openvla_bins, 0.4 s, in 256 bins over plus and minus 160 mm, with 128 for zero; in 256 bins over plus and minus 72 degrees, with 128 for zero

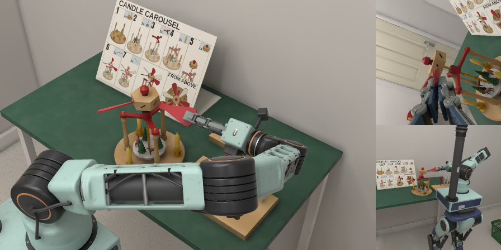R 11 -17 1262, -79 -32 52, 43 31 85, 3. Base. Camera 1061, 0 -75 -67

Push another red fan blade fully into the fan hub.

117 124 135 129 127 129 0 128 128 128
